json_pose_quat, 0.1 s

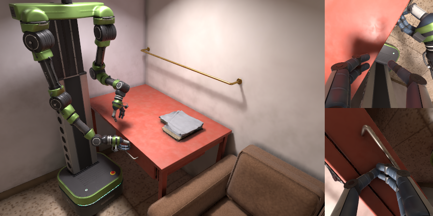R 428 98 722, 29 68 -68, -60 -42 -68, 0, tips 0 -6 145, 12 3 146, -12 3 147. L 277 140 887, 0 0 -100, 25 -97 0, 40, tips 0 29 146, 12 -28 147, -12 -28 147. Base. Camera 1437 -728 1747, -57 67 -47, 75 66 4
{"right": {"position": [0.428, 0.098, 0.722], "rotation": [0.403, -0.843, 0.357, 0.001], "gripper": 0.000, "thumb": [0.000, -0.006, 0.145], "index": [0.012, 0.003, 0.146], "middle": [-0.012, 0.003, 0.147]}, "left": {"position": [0.277, 0.140, 0.887], "rotation": [0.001, 0.992, 0.126, -0.001], "gripper": 0.040, "thumb": [0.000, 0.029, 0.146], "index": [0.012, -0.028, 0.147], "middle": [-0.012, -0.028, 0.147]}, "base": [0.000, 0.000, 0.000]}

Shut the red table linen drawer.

{"right": {"position": [0.428, 0.103, 0.723], "rotation": [0.404, -0.843, 0.356, 0.000], "thumb": [0.000, -0.005, 0.144], "index": [0.012, 0.001, 0.146], "middle": [-0.012, 0.001, 0.146]}, "left": {"position": [0.277, 0.140, 0.886], "thumb": [0.000, 0.030, 0.146], "index": [0.012, -0.028, 0.146]}}
